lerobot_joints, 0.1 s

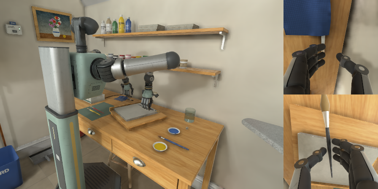R joints 111 56 -118 127 -75 4 -20, 417 -270 111, 0 0 -100, -100 1 0, 14, tips 0 -20 145, 23 12 147, 0 12 146, -23 12 146. L joints 103 24 -124 90 -51 -10 -24, 665 146 66, 40 0 -91, 91 0 40, 27, tips 0 23 145, 23 -22 147, 0 -21 147, -23 -21 147. Torso joints 662. Base. Camera -455 -900 551, 75 59 -30, 63 -78 3
{"right_j1.pos": 111.5, "right_j2.pos": 55.7, "right_j3.pos": -117.7, "right_j4.pos": 127.2, "right_j5.pos": -75.3, "right_j6.pos": 3.7, "right_j7.pos": -20.3, "right_grip.pos": 11, "right_thumb_x.pos": 0.0, "right_thumb_y.pos": -19.6, "right_thumb_z.pos": 144.9, "right_index_x.pos": 23.0, "right_index_y.pos": 11.8, "right_index_z.pos": 146.6, "right_middle_x.pos": 0.0, "right_middle_y.pos": 11.8, "right_middle_z.pos": 146.3, "right_ring_x.pos": -23.0, "right_ring_y.pos": 11.7, "right_ring_z.pos": 146.2, "left_j1.pos": 102.8, "left_j2.pos": 24.0, "left_j3.pos": -123.9, "left_j4.pos": 90.2, "left_j5.pos": -51.4, "left_j6.pos": -10.4, "left_j7.pos": -24.0, "left_grip.pos": 21, "left_thumb_x.pos": 0.0, "left_thumb_y.pos": 23.0, "left_thumb_z.pos": 145.0, "left_index_x.pos": 23.0, "left_index_y.pos": -21.5, "left_index_z.pos": 146.6, "left_middle_x.pos": 0.0, "left_middle_y.pos": -21.4, "left_middle_z.pos": 146.6, "left_ring_x.pos": -23.0, "left_ring_y.pos": -21.3, "left_ring_z.pos": 146.6, "t1.pos": 661.7, "forward.pos": 0.0, "left.pos": 0.0, "turn_left.pos": 0.0}

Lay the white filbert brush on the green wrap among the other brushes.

{"right_j1.pos": 113.4, "right_j2.pos": 55.9, "right_j3.pos": -116.8, "right_j4.pos": 127.7, "right_j5.pos": -76.8, "right_j6.pos": 5.9, "right_j7.pos": -19.9, "right_grip.pos": 0, "right_thumb_x.pos": 0.0, "right_thumb_y.pos": -10.8, "right_thumb_z.pos": 142.2, "right_index_x.pos": 23.0, "right_index_y.pos": 7.1, "right_index_z.pos": 144.7, "right_middle_x.pos": 0.0, "right_middle_y.pos": 7.8, "right_middle_z.pos": 144.6, "right_ring_x.pos": -23.0, "right_ring_y.pos": 7.5, "right_ring_z.pos": 144.5, "left_j1.pos": 104.4, "left_j2.pos": 24.3, "left_j3.pos": -123.4, "left_j4.pos": 91.1, "left_j5.pos": -52.7, "left_j6.pos": -9.4, "left_j7.pos": -23.5, "left_grip.pos": 21, "left_thumb_x.pos": 0.0, "left_thumb_y.pos": 23.2, "left_thumb_z.pos": 145.1, "left_index_x.pos": 23.0, "left_index_y.pos": -21.4, "left_index_z.pos": 146.5, "left_middle_x.pos": 0.0, "left_middle_y.pos": -21.3, "left_middle_z.pos": 146.5, "left_ring_x.pos": -23.0, "left_ring_y.pos": -21.2, "left_ring_z.pos": 146.5, "t1.pos": 646.6, "forward.pos": 0.0, "left.pos": 0.0, "turn_left.pos": 0.0}
